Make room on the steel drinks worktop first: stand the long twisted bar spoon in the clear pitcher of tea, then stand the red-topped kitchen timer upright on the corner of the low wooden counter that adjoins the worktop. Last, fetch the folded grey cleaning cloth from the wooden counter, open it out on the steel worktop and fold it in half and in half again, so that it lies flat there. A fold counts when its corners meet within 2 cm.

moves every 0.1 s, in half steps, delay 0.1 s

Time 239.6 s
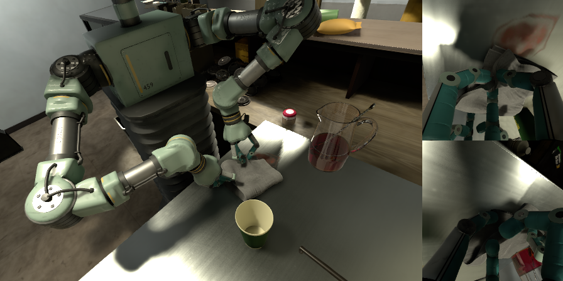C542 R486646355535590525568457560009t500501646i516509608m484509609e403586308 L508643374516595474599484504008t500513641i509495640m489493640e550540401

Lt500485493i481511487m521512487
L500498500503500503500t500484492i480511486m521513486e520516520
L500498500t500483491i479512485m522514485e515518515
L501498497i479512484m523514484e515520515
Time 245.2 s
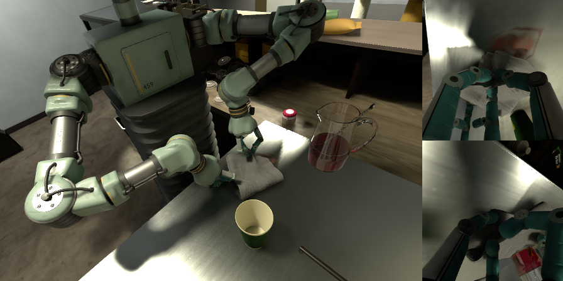C542 R486645355535590525568457560009t500500646i516509608m484509609e403586308 L512639377514597478599487503007t500512643i508495643m490493643e561552416

L488518499
L491512500
hold
L496502500
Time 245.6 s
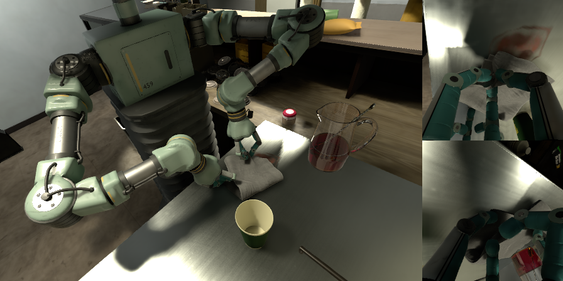C542 R486646356535590525568457560009t500500646i516509608m484509609e403586309 L511641377514597478599487503007t500512643i508495643m490493643e560553414

hold
hold
R496506502
Rt500489506 Lt500484491i479512484m521513485
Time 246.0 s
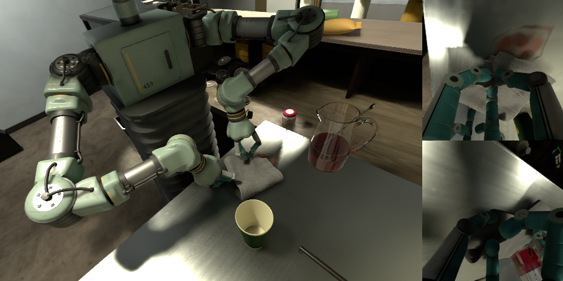C542 R486646356535590525568457560009t500500646i516509608m484509609e403586309 L510641377514597478599487503007t500512643i508495643m490493643e560553414

Lt500498498i494503495m507505495
Lt500515503i513492503m488494503
Lt500520503i520488504m482490504
Lt500521503i521487504m480489504
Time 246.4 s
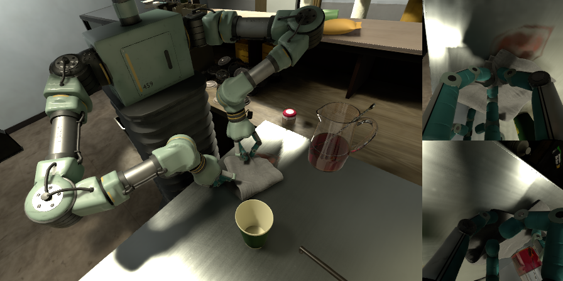C542 R486645355535590525568457560009t500501646i516509608m484509609e403586308 L510641377513597478599487503026t500523645i517491645m483490645e560553414

Lt500512501i514492502m487493502
Lt500503500i505497500m495497500
Lt500499500
Lm501501500
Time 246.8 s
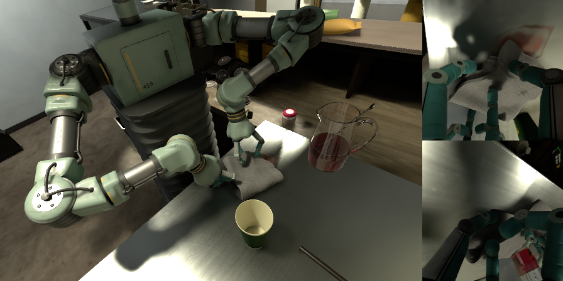C542 R486645355535590525568457560009t500501646i516509608m484509609e403586308 L510641377513597478599487503052t500534646i530483647m471483646e560553414

Li499500500
hold
hold
hold
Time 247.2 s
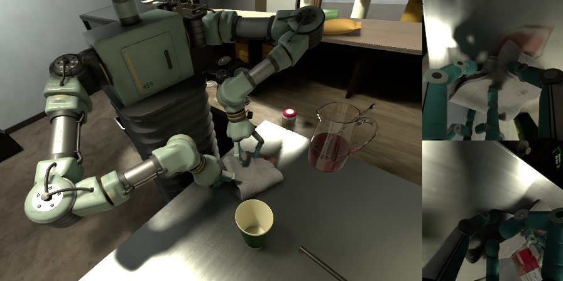C542 R486645355535590525568457560009t500501646i516509608m484509609e403586308 L510641377513597478599487503051t500533647i529483646m471484647e560553414

hold
Rt500488505
hold
L499494503
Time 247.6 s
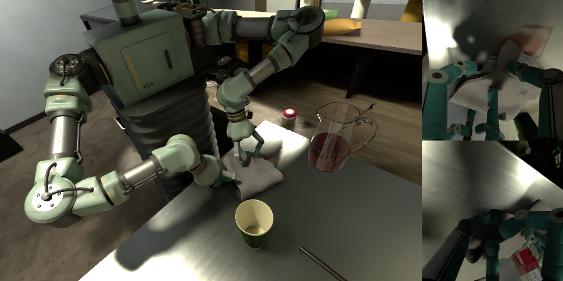C542 R486646355535590525568457560009t500500646i516509608m484509609e403586309 L510641377513597478599487503050t500533647i529483646m471484647e560553414

L496488506
L495480509
L496470511
L499458512
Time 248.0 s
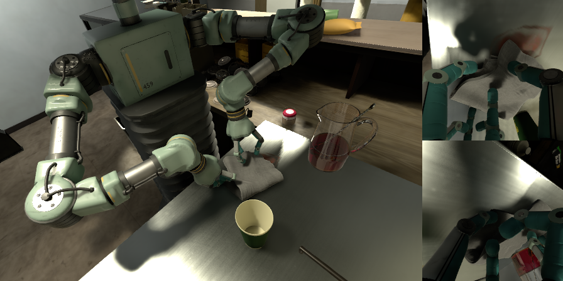C542 R486646356535590525568457560009t500500646i516509608m484509609e403586309 L510639378514597478599487503050t500533647i529483646m471484647e560552415

L504448509
L509440509e506452524
Rt500489506 L512436508e509448531
L511444506e505454526
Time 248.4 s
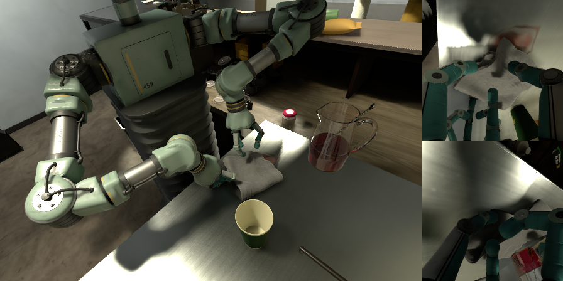C542 R486646356535590525568457560009t500500646i516509608m484509609e403586308 L511631379514597478599487503050t500533647i529483646m471484647e562545418

Le504470518
hold
hold
hold
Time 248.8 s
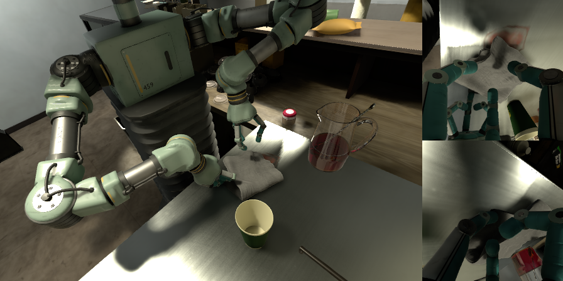C542 R486645355535590525568457560009t500501646i516509608m484509609e403586308 L512626379513597478599487503050t500533647i529483646m471484647e562541420

hold
hold
R494492501 L504500509506500499500
R490480498498500501500 L511502515513500501500
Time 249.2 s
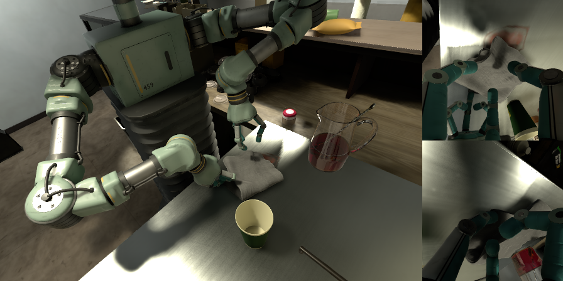C542 R486645355535590525568457560009t500500647i516509608m484509609e403586308 L512626380514597478599487503050t500533647i529483646m471484647e562541420

R487468495496496502500 L516506521518502501500
R481462493492490501500t500491503 L517506523521502502500
R480458494485478500500t500496501 L516508526521502502500
R475458494478470501500t500504498 L516506526521500502500
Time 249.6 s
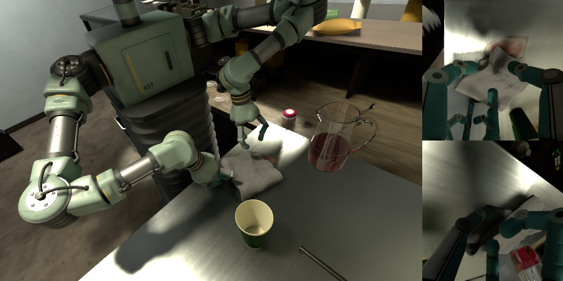C542 R483640354533591523565460564015t500490651i516509608m484509609e403582307 L515628383513598488599487501050t500533647i529483646m471484647e563540422

R473460494474464501500t500509496 L516508526521500502500
R472462495472462502500t500509496 L518506525521500502500
R472462495472460502500t500506497e515434489 L518508525521500502500
R472464495472460502500 L517506523521502502500
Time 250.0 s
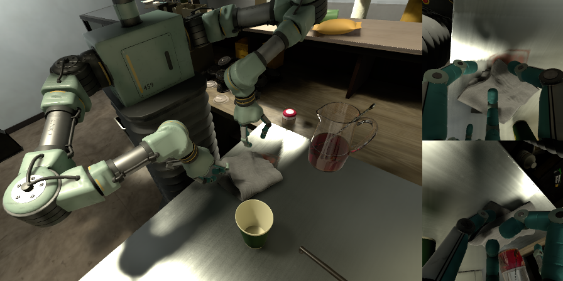C542 R479635353529594516551471581009t500499647i516509608m484509609e404573305 L518629387512599499599488499050t500533647i529483646m471484647e563540423

R473464493472460502500 L517508523520502500500
R473466494475464503500 L514506522520502500500
R479474496481474502500 L510504517e498494496
L505500511509500500500e495494494
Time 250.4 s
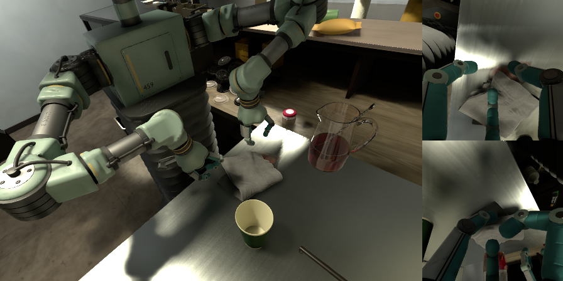C542 R475630352526596508533483593009t500500647i516509608m484509609e406563304 L521631391511599510599489497050t500533647i529483646m471484647e563540423

hold
R496496502498498501500
hold
hold
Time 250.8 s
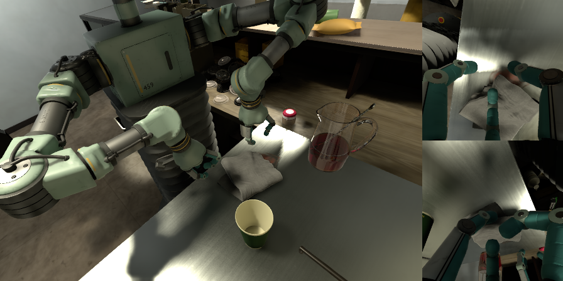C542 R475629351525597507531485594009t500500647i516509608m484509609e406562304 L521631391511599511599489497050t500533647i529483646m471484647e563539423

R498498501t500496502i501501504m499501504
Rt500476507i509505521m491505521
Rt500453508i529517537m471517537
Rt500434501i544525534m456525534
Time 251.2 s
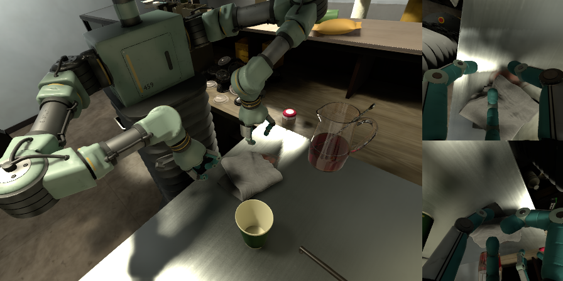C542 R475629351525597507531485594035t500479653i524513628m476514629e406562304 L521631391511599511599489497050t500533647i529483646m471484647e563539423

Rt500441494i546527519m453527518
Rt500461492i531518504
Rt500482494
Ri505503499m495503499
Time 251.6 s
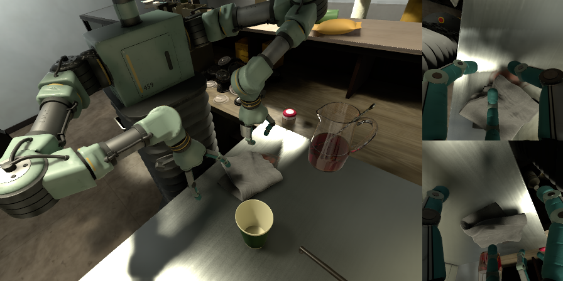C542 R475629351525597507531485594142t500420648i569540647m431540647e406562303 L521631391511599511599489497050t500533647i529483646m471484647e563539423

hold
R501498506500498500500t500508500i493496500m508496500
R505500511497496499500t500514500i490494500m510494500
R509500516496492500500i490495500m510494500
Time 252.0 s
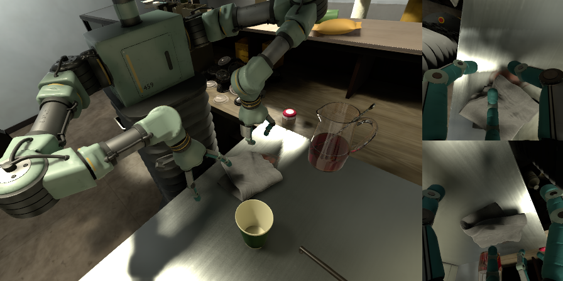C542 R475629352525597507530485594133t500426647i565537647m436537647e407562304 L521631391511599511599489497050t500533647i529483646m471484647e563539423

R511500519494492501500t500508499i491495499m509495499
R513500518494490501500t500505500i491495500m509495500
R513500518494492501500t500504500i491495500m510495500
R511502519494490501500t500505500i490494500m510494500
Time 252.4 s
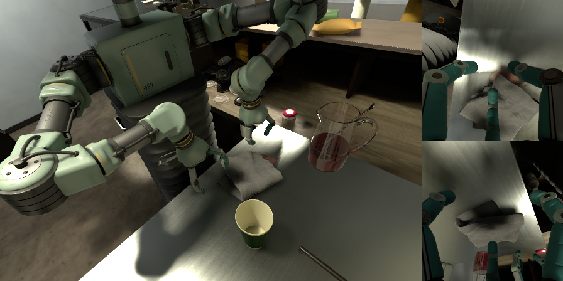C542 R477630354524597505526489596110t500435647i554531647m447531647e412562305 L521631391511599511599489497050t500533647i529483646m471484647e563539423

R511502519494490501500t500506500i490494500m510494500
R511502519494490501500t500508500i490494500m510494500
R511500519494492501500t500508500i490494500m510494500
R511500519494492501500t500508500i490494500m510494500
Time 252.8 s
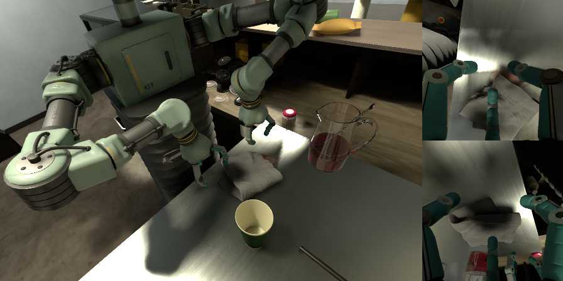C542 R479630357524597503521492597087t500443647i543525647m458524647e417561306 L521631391511599511599489497050t500533647i529483646m471484647e563539423

R511500519494492501500t500508500i490494500m510494500
R511502519494490501500t500508500i489494500m511494500
R511502519494490501500t500510500i489494500m510494500
R511502519494490501500t500512500i495497500m505497500
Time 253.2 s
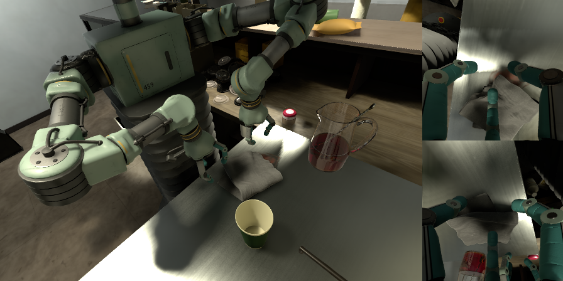C542 R481631360523597501516495599062t500453647i531518647m470517647e422561308 L521631391511599511599489497050t500533647i529483646m471484647e563539423

R511500519494490501500t500512500i495497500m504498500e531490510
R511500519494492501500t500512500m502499500e535490515
R511500519494492501500t500503499i494496498m506496498
R511500519494492501500t500511496i484491493m517490493
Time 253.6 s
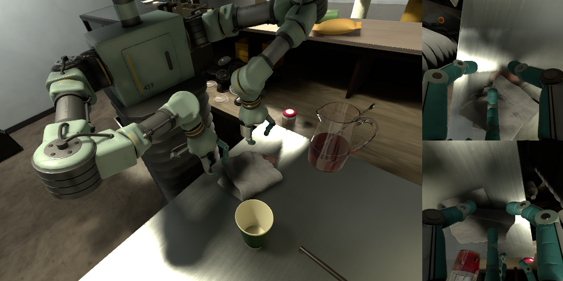C542 R483631363522597499511499599046t500467647i526515647m474515647e428559310 L521631391511599511599489497050t500533647i529483646m471484647e563539423

R511502519494490501500t500503499i496498499m504498499
R511502519494490501500t500512497i490494496m510494496
R511502519494490501500t500499502i509505503m491505503
R511500519494490501500t500498502i508505503m492505503
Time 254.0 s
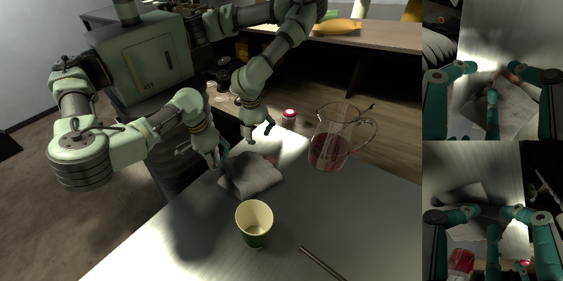C542 R485632365522597497506502600026t500475644i517510643m483509643e433558312 L521631391511599511599489497050t500533647i529483646m471484647e563539423

R511500519493490499500
R511500519493490499500
R511500519494492501500
R511500519494492501500
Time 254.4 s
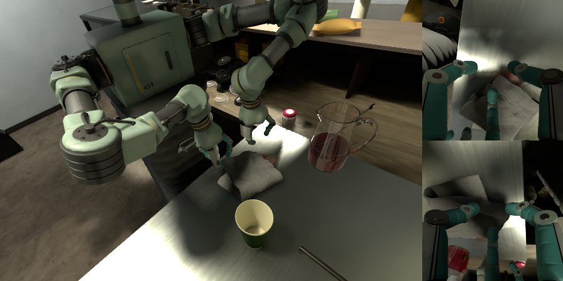C542 R487632368522597494501506600043t500470647i526515647m475515647e438558315 L521631391511599511599489497050t500533647i529483646m471484647e563539423

R510500517494492501500
R510502517494490501500
R510502517494490501500
R511502519494490501500
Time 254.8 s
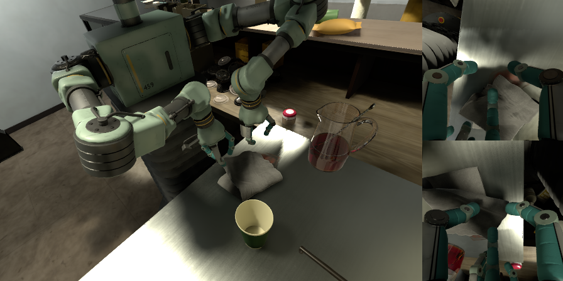C542 R490633371522597492496509599043t500470647i526515647m474515647e443557318 L521631391511599511599489497050t500533647i529483646m471484647e563539423

R511500519496490500500
R507500516496492500500
hold
hold
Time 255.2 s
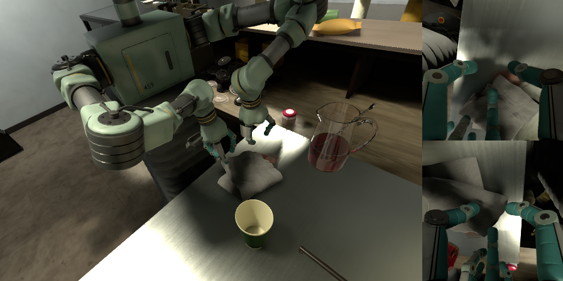C542 R491633373522597490491512599043t500470647i526515647m474515647e446556320 L521631391511599511599489497050t500533647i529483646m471484647e563539423

hold
hold
hold
hold
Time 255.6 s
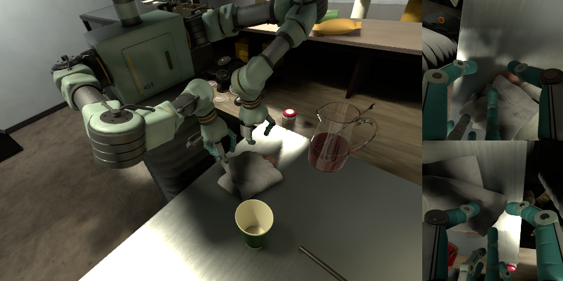C542 R491633373522597490491512599043t500470647i526515647m474515647e446556320 L521631391511599511599489497050t500533647i529483646m471484647e563539423

R496506502
R493514503500498500500
R490522502500496500500
R490526502500494500500
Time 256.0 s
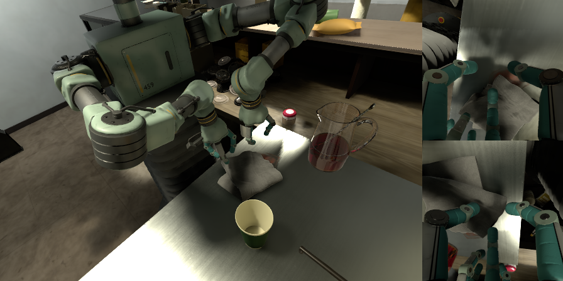C542 R491635374522597490490512599043t500470647i526515647m474515647e446558320 L521631391511599511599489497050t500533647i529483646m471484647e563539423

R489526500500494500500
R489526500500494500500
R489526500
R492524501499496498500e497512499
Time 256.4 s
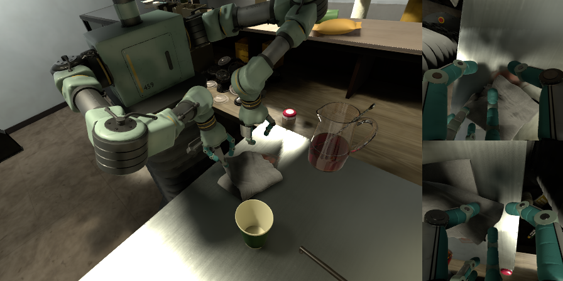C542 R490640374522597491487512598043t500470647i526515647m474515647e446561320 L521631391511599511599489497050t500533647i529483646m471484647e563539423

R496522500e497512499
R498520501
R498518501
R498518501t500504500i496497500m504498500
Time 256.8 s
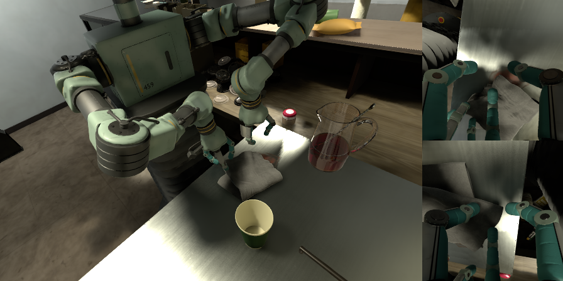C542 R490643374523597491486512598043t500470647i526515647m474515647e446563320 L521631391511599511599489497050t500533647i529483646m471484647e563539423

R498512501t500505500m504497500
R500508500t500505500i495497500m505497500
R501504497500500500500t500505500i496498500m505497500
Rt500505500i497498501m505497500
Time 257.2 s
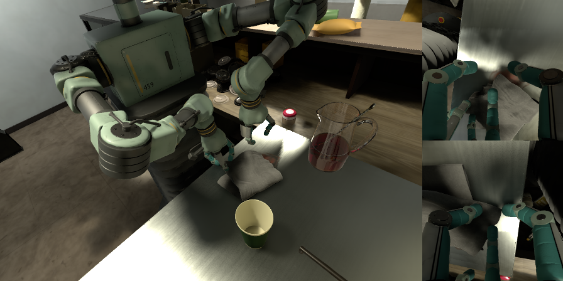C542 R490645374523597491486512598033t500475647i520511646m478512647e446564321 L521631391511599511599489497050t500533647i529483646m471484647e563539423

R501502497t500505500i497498501m505497500
R502502499t500506500i497498501m505497500
R502502499t500506499i496498500m506497499
R502502499t500506499i496498500m506497499
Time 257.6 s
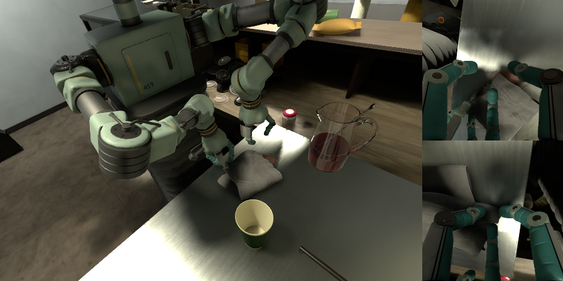C542 R490645373523597491486512598023t500481647i516509647m482510647e446564321 L521631391511599511599489497050t500533647i529483646m471484647e563539423

Rt500506499i496498500m506497499
R501502497i496497500
Rt500506500i496497500m506498500
R501504497t500501500i495496500m506498500
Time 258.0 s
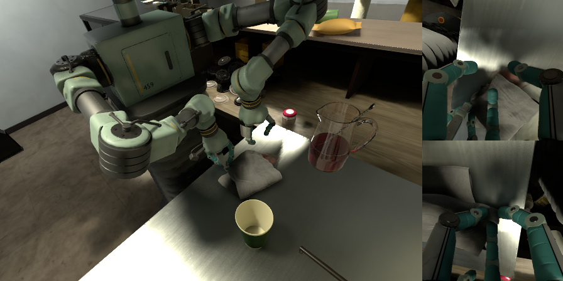C542 R491645373523597491486512598017t500484647i514509647m485507647e446564321 L521631391511599511599489497050t500533647i529483646m471484647e563539423

Rt500500499i500498499m506497499
R501506497t500508496i492494496m509496495
R501506497t500520491i480487487m521489486
R501504497t500529484i469481476m531483475
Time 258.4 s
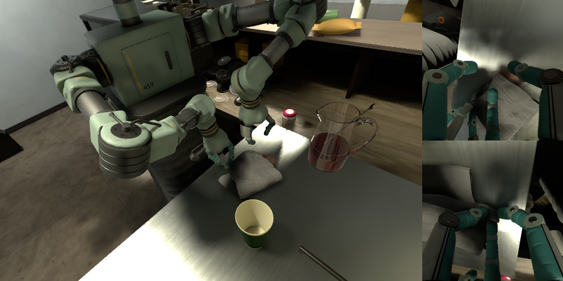C542 R492645373523597491486512598012t500485647i511508646m489506646e446565321 L521631391511599511599489497050t500533647i529483646m471484647e563539423

Rt500530482i469481473m532482473
Ri471483475
Rt500526483
Rm529482475
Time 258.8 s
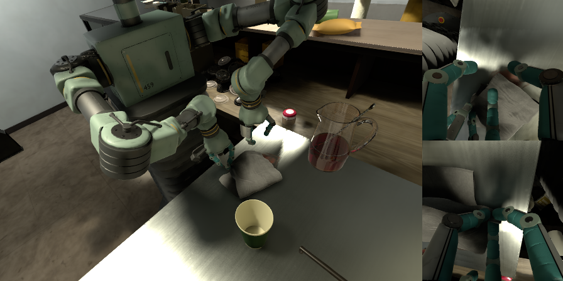C542 R492645373523597491486512598005t500488646i509503644m491506645e446565321 L521631391511599511599489497050t500533647i529483646m471484647e563539423

hold
hold
R496496500
R497488497
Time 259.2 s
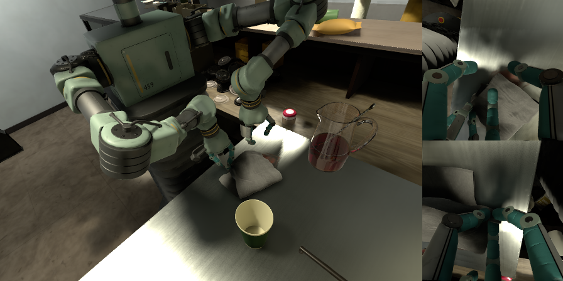C542 R492645373523597491486512598005t500488646i509503644m491506645e446565321 L521631391511599511599489497050t500533647i529483646m471484647e563539423

R496482495
R498476495
R500472489503494497500t500521487i477489483m524485482
R500468485506490495500t500515492i484493490m517489489
